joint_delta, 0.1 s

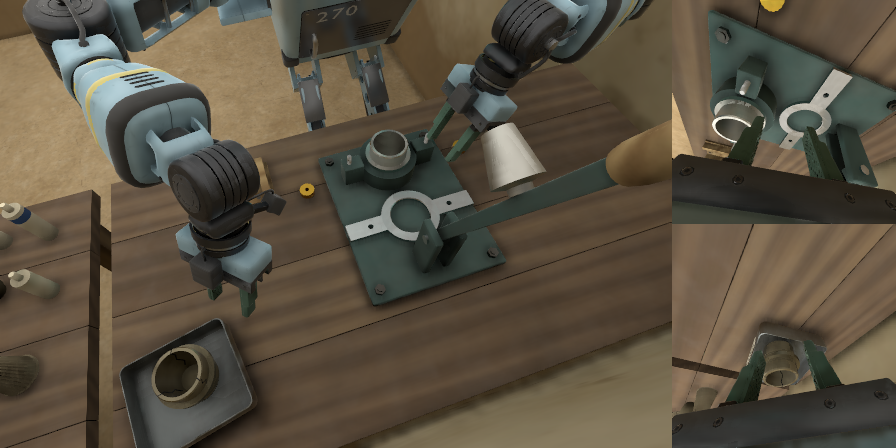R joints 137 46 -106 80 -101 80 -102, 661 -387 110, 28 -24 -93, 69 72 2, 48. L joints 120 31 -81 107 92 -74 -6, 498 28 110, 6 -40 -92, 99 15 0, 49. Torso joints 309. Base. Camera 854 -270 602, -47 11 -88, 30 95 -4

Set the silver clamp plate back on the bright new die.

R506461514521557568654500 L560419452344534370382500 T498 B500500500
